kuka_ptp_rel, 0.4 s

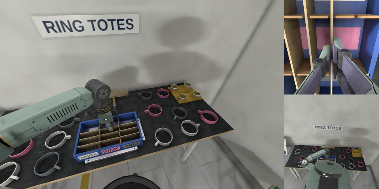R joints -78 104 83 129 75 86 -144, 584 69 59, 0 0 -100, 100 3 0, 2. Torso joints 610. Base. Head -13 40. Camera 239 -19 549, 75 -17 -64, -22 -97 0

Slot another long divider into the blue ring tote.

PTP_REL {A1 -0.18, A2 0.03, A3 -0.24, A4 0.00, A5 -0.18, A6 0.03, A7 0.13}
GRIP(21.9)
